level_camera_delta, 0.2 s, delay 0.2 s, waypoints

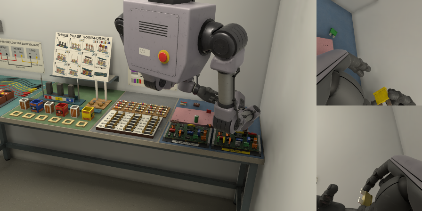R 399 653 1552, -40 25 88, 41 -81 42, 12, tips 15 28 124, 22 65 125, 5 45 63, -12 43 56, -28 40 51. L 377 666 1581, 63 -9 -77, -69 -52 -50, 96, tips 15 12 123, 26 -104 125, 5 -105 125, -11 -40 66, -27 -38 59. Base. Camera 844, 1 42 91, 100 -3 0

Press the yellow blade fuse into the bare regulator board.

R496492491500496513488t502512497i499488496m500499500r500500500l500500500 L495492492509496488492t500493501i499509501m500509500r500500500l499500500 B500500500
